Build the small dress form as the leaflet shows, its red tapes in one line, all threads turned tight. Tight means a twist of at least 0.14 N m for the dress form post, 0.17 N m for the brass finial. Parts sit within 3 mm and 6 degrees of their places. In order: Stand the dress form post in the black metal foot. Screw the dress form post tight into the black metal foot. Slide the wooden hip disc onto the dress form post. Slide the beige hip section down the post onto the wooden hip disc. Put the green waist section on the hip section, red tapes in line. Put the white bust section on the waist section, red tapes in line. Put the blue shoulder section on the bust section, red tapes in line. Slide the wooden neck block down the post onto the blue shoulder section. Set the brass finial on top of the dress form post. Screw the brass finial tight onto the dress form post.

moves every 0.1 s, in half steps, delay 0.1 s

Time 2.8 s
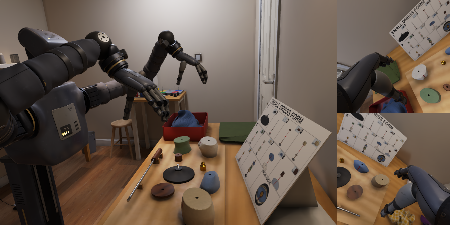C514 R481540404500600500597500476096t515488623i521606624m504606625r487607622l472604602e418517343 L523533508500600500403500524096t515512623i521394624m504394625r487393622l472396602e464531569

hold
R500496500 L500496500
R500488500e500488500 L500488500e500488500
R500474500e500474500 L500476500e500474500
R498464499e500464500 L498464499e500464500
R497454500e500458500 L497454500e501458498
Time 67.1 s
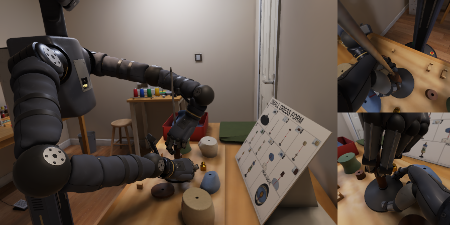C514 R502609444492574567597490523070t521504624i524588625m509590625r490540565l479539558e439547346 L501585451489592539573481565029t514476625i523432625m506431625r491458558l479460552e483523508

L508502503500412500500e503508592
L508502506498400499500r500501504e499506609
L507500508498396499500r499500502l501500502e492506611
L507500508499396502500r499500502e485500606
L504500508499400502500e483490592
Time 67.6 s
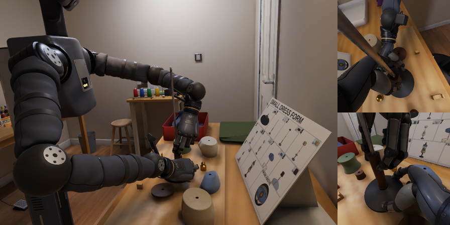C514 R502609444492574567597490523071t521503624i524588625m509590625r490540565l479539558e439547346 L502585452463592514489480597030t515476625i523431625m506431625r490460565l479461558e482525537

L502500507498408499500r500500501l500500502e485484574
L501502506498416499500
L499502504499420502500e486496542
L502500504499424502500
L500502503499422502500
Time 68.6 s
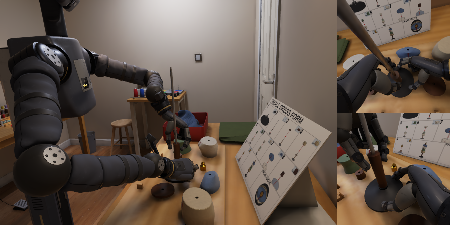C514 R502609444492574567597490523071t521503624i524588625m509590625r490540565l479539558e439547346 L501585453490591461404481481030t515476625i523431625m506431625r490460566l479461560e476534547

L497502498502396501500e503548410
L495502496502396501500
L495502496502412501500e493538412
L498502499502452501500
hold
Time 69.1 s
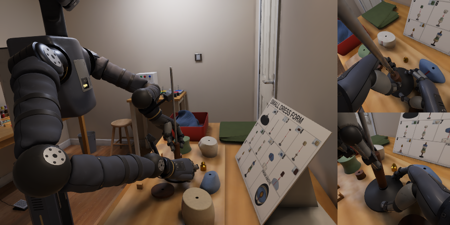C514 R502609444492574567597490523070t521504624i524588625m509590625r490540565l479539558e439547346 L501585452520591465445481419030t515476625i523431625m506431625r490460566l479461560e475544528

hold
R498520499 L502502501
Lt500494500i500504501m500505500
hold
L503502500t500494500i500505500m500505500
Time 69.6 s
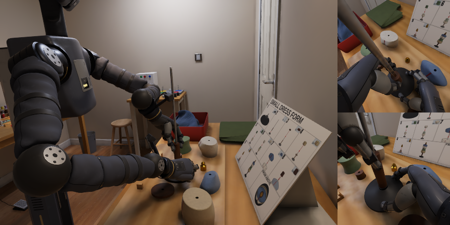C514 R502609444492574567597490523071t521503624i524588625m509590625r490540565l479539558e439547346 L501585452521592466447481417022t515472625i524434626m506434625r490460566l479461560e475544527

Lt500495500i500506500m500505500
Lt500496499i500503499m500502499r500500499
Lt501491497i499504498m500503498r500500497l501500498
L504502501500516500500
L508502503500556500500t501489497i499506498m500506498r500500497l501500497
L510502503500588500500i500507499r500500497l501500497e510456587
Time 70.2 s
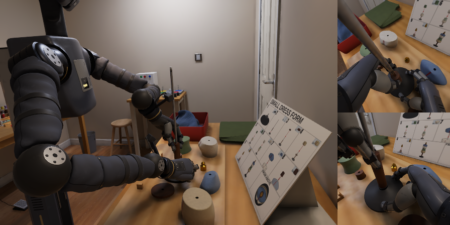C514 R502609444492574567597490523070t521504624i524588625m509590625r490540565l479539558e439547346 L501585452517592464438481424019t515469624i523436625m506435625r490460564l479461558e476542532

L510502503500600500500t501488497m500507498e506448592
L510502500499602502500t501487497i499507499r500500497l500500498e499450584
L510502497499604502500l500500498e497450570
L508502496499600502500r500499497l500500498e500452550
L506502495500592500500t502487496r500499497l500499498e505454526
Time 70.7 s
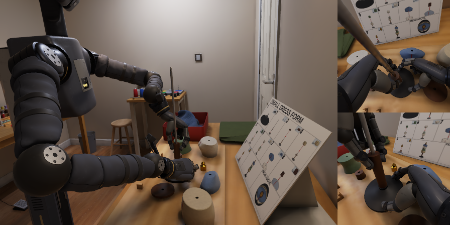C514 R502609444492574567597490523071t521503624i524588625m509590625r490540565l479539558e439547346 L501585453480592466402481506018t515470625i524437626m506436625r490460560l479461554e477528552

L504504495500584500500e514448505
L504504495499578502500
L504502495499574502500i499507498r500499499l500499499
L502502494500574500500
L502502494500576500500
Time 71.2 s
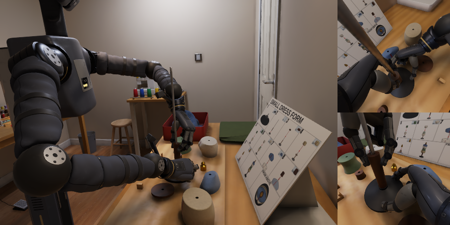C514 R502609444492574567597490523071t521503624i524588625m509589625r490540565l479539558e439547346 L502585452462592489434481572018t515470625i524437626m506436625r490459557l478460552e481519549

L500502493500582500500r499499499l500499499
L498502493500592500500t499488497i499506498
L498502493502600501500r500499499
L499502494500602500500t497489497i499504499m500506498
L499500494500602500500t495490497i499503499e510494393
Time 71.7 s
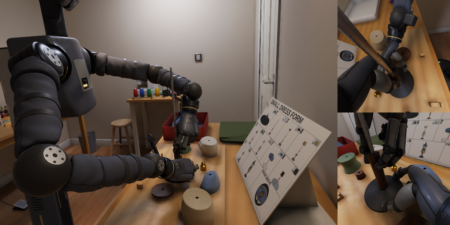C514 R502609444492574567597490523071t521503624i524588625m509590625r490540565l479539558e439547346 L501586452467592522511480598017t519470625i524439625m506436625r490457556l478458551e484525529

L500500497500602500500t494488496
L502500497500590500500t494488496m500507498
L502500497500552500500t493488496
hold
Lt492488496m500506498
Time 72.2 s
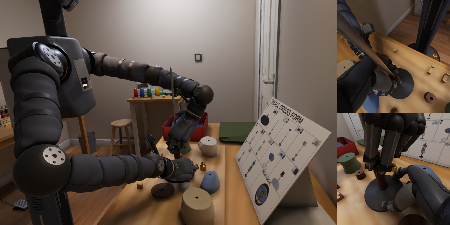C514 R502609444492574567597490523070t521504624i524588625m509590625r490540565l479539558e439547346 L501585452488592538572482567014t520468624i523441625m506437625r490457556l478458551e484523511

Lt491488496i500501500
L504502498500500500500
hold
Lt492488496i500503499m500506498
hold
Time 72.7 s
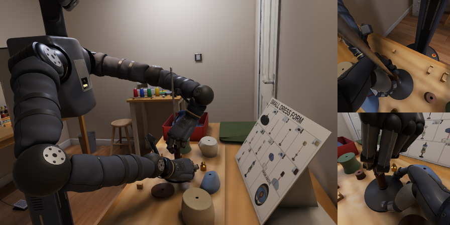C514 R502609444492574567597490523070t521504624i524588625m509590625r490540565l479539558e439547346 L500585452487592537572483567014t518469624i523443624m506437625r490457556l478458551e484523511

L505502496t494491497i500502499m500505498
Lt498497499i500499500m500502499
Lt500501500i500498501m500499500
Lt500501500i500496501m500498500
Lt499502500i500496500m500497500
Lt498503500i500495500m500495500
Lt497504499i500493500r500502504l500501504
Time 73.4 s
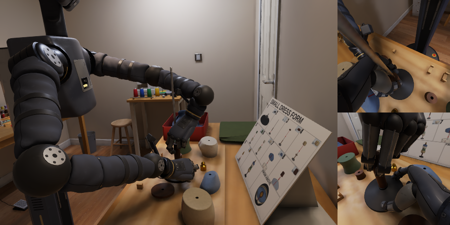C514 R502609444492574567597490523070t521504624i524588625m509590625r490540565l479539558e439547346 L500586452487592537572483567021t519473625i523439625m506434625r490457556l478458551e484523511

Lt496504499i500493500r500501504l500501503
Li500495500r500502507l501502505
Lt498500500l500500503
L504502501501492498500r500500504l500500503
L508500499502454497500r500500502l500500503
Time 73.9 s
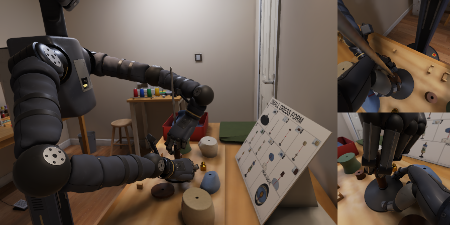C514 R502609444492574567597490523070t521504624i524588625m509590625r490540565l479539558e439547346 L501586452487592538570482569030t515476624i523431625m506431625r490460563l478460556e484523511

L513500500501412498500r500500502l500500502
L514502505500394500500l501500501e497510608
L508502509499392502500r500500501l501501501e492500614
L506500509497396500500e488494606
L504500505497402500500e485488591
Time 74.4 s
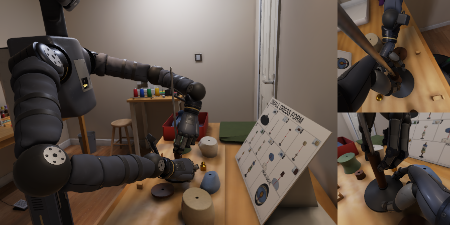C514 R503609444492574567597490523071t521503624i524588625m509590625r490540565l479539558e439547346 L502585452464592517496480598030t515476624i523431625m506430625r490460566l479461559e483525532

L502500504499434502500
L502500501499472502500
hold
hold
hold
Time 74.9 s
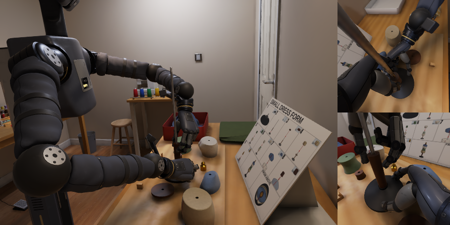C514 R502609444492574567597490523070t521504624i524588625m509590625r490540565l479539558e439547346 L502585452460592501458481589030t515476624i523431625m506430625r490460566l479461559e481523545

L502502501
hold
L502504504
hold
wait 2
L506500499
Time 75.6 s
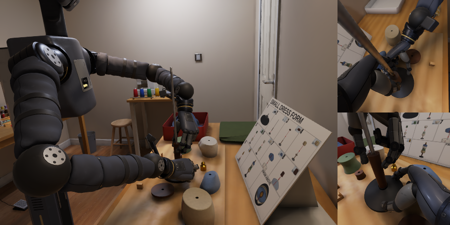C514 R502609444492574567597490523070t521504624i524588625m509590625r490540565l479539558e439547346 L502586452460592501459481589030t515476624i523431625m506430625r490460566l479461559e481523546

hold
hold
L503502500
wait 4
L503500500
hold
hold
hold
Lt500496500i500503500m500505500
hold
L503502500t500496500m500505500
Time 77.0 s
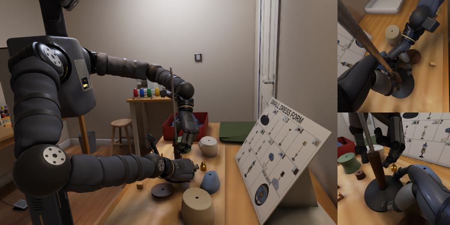C514 R502609444492574567597490523070t521504624i524588625m509590625r490540565l479539558e439547346 L502585452460592501459481589026t515474624i523432625m506433625r490460566l479461559e481523545

Lt500501500i500503500m500505500
Lm500505500
Li500503501m500500499
Li500503501m500499500
Li500504500
Li500506500
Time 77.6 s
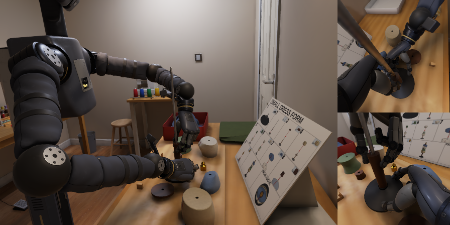C514 R502609444492574567597490523070t521504624i524588625m509590625r490540565l479539558e439547346 L502585452460592501459481589023t515474624i523437626m506436625r490460566l479461559e481523545

Lt500499500i500502500m500501500
Lt501492498i500504498m500504498r500500499l500500499
Lt501488497i499506497m500506497r500500497l500500497
Lt501488497l501500497
Lt501487497i499507498m499506498r500500497
Lt501485496i498508497m499507497r500500497l501499498
Ll500500498
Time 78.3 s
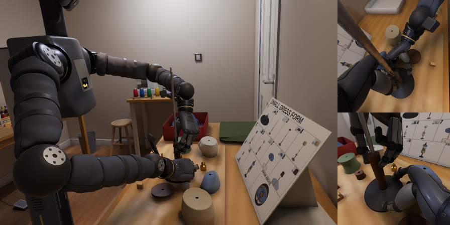C514 R502609444492574567597490523070t521504624i524588625m509590625r490540565l479539558e439547346 L502585452460592501459481589018t515472624i524440625m506437625r490460563l479461556e481523545

Lt502484496i498509497m500508497r500500497l500500498
L503500500500514500500l500500498
L503500500500536500500r500499497l500499498
L502500497502552501500
L501500496502558501500t499483495i499510497m500509497l500499499
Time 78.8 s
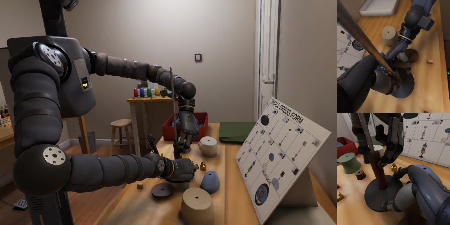C514 R502609444492574567597490523070t521504624i524588625m509590625r490540565l479539558e439547346 L502585452461592506470482594018t516471624i523439625m506437625r491460559l479460553e482524542

L498502496500558500500t498481493i499512496r499499499l500499499
L500502497500558500500t498478492i498512496m500510496r499499499e509498442
L501500498500546500500t497477492l500499499
L504500501500522500500m500511496r500499499
hold
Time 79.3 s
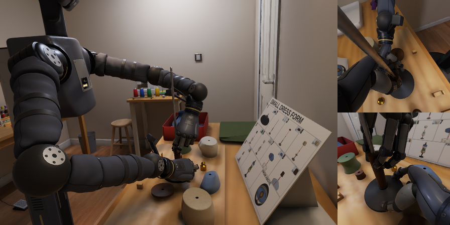C514 R502609444492574567597490523070t522504624i524588625m509590625r490540565l479539558e439547347 L501585451469592525522482596016t519471624i523441625m506438625r490458557l478459551e484525528

hold
R503498470496498502500i500501500e500476483 Lt496483495i499507498m499508497
R505474439492498501500t493498501i500504501m498502501r500500501l500500501e504438461 Lt499494498i500503499m500503499
R507446418488498499500t497490501i500508501m498508500e498408449 L506500499503500500500t500501500i500499500m500499500
R500430413486498499500t499487500i500512500m499513500r500500501e488394446 L504500501t500502500i500498500m500498500
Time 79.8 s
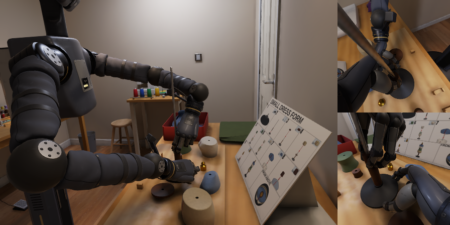C514 R503605435491576564597491524073t515503625i524592626m507591626r490540565l478539559e439536339 L502585451469592525523482596018t519472624i524440625m506438625r490458556l478458551e484525528

R493410425484498498500t500490499r500500501e482392454 Lt499503500i499497500m500496500
R491396446484494498500i500505499 L507500500500498500500t499503500i499497500m500496500
R490398463485484496500m500502500 L528496499500494500500t498511500i500485500m500489500r500500503l500502504
R490408473487476498500 L552494497499488502500t497511500i500480499m500487500r500501504l500501503
R493420480490478497500 L562490517496476502500i500485499r500500505l501502506
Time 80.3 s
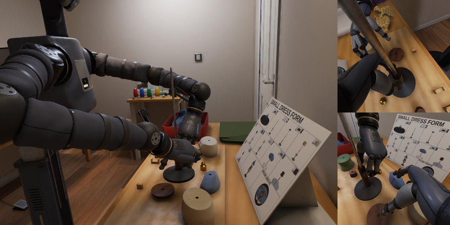C514 R501579418489585551594493533096t515491624i524603625m506603626r490540566l478539559e432511330 L506585451468592524520481596037t518480625i523429626m506428625r490458558l478460553e484524524

R493432482492482497500 L561488553493464502500i500495500r500500504e496496552
R496452489496488499500 L540490590490454503500t499501500i500502500r500500503l501501504e488496606
L511494613490452503500r500500502
R498496503 L490498620490452503500t499500500r500500502l500500502
L481498618490452503500
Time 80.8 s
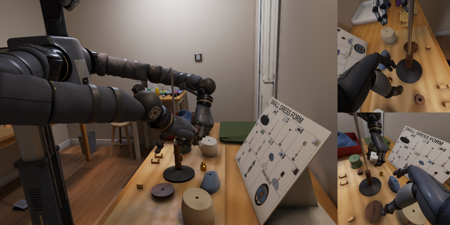C514 R500567414485588545590493544096t515491624i524603625m506603626r490540566l478539559e428508329 L516582467460592506487487598050t516486624i523420625m506421625r490458563l479461558e481524545

L478498616490452500500r500501501e421496636
L478498616490452500500r500501501e411490623
L479500612490454500500e407490605
L481500606492458501500r500501501e412488584
L483500590493466500500
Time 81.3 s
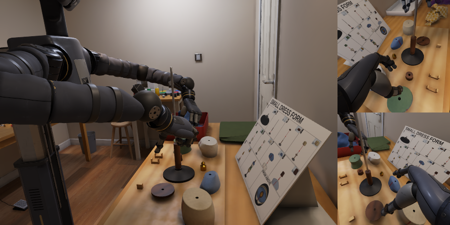C514 R500567414485588545590493543096t515491624i524603625m506603626r490540566l478539559e428507329 L511582499464591479444497583050t515486624i523421625m506421625r490459565l479461560e458523581

R501500498 L487500570496474499500
L492500544497484500500
hold
L499502502500498500500
L500502500
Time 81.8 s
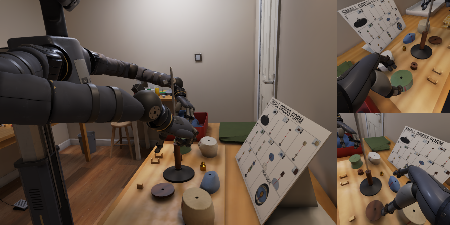C514 R500567414485588545590493543096t515491624i524603625m506603626r490540566l478539559e428508329 L509581514470590468428500569050t515486624i523421625m506421625r490460566l479461560e444521592

hold
hold
R499498504503502502500
R498496509508508509500
R498492516516514515500
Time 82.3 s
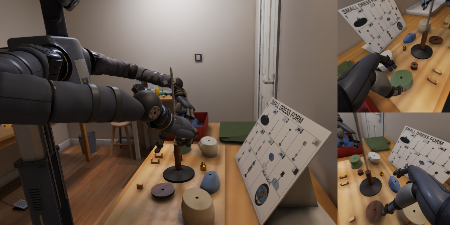C514 R500566415484587547591494542096t515491624i524603625m506603626r490540566l478539559e429508329 L509582514470590468427500569050t515486624i523421625m506421625r490460566l479461560e444521592

R497488520523518520500
R498484526528522526500
R498480529533526532500
R503474530538530539500
R507470530544534545500
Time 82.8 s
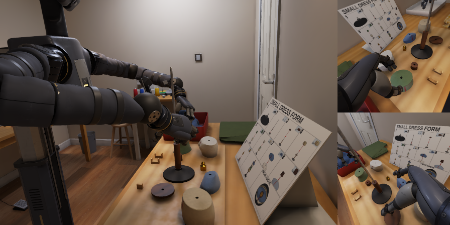C514 R499562422478570568597506525096t515491624i524603625m506603626r490540566l478539559e429508329 L509582514470590468427500569050t515486624i523421625m506421625r490460566l479461560e444521592

R511470528549540551500
R516468525554542558500
R522468521557544565500
R528470513559548571500
R534476505561550575500
